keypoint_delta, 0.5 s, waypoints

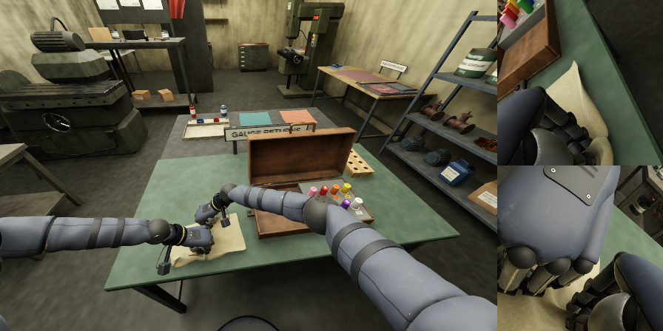R -174 662 349, -2 100 0, -99 -2 -12, 0, tips 14 37 126, 21 52 126, 4 48 126, -13 47 122, -28 49 109. L -163 663 252, 2 100 1, -96 2 -28, 0, tips 14 -33 125, 21 -49 125, 4 -48 126, -13 -48 122, -28 -49 109. Base. Head 0 42. Camera 682, 0 67 74, 100 0 0

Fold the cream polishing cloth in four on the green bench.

R500476502504500500496500500t502515495i499492497m500496498r500501499l500500500 L500476501504500499496500497t502485496i499507497m500504498r500502499l500499500 B500500500 E501500
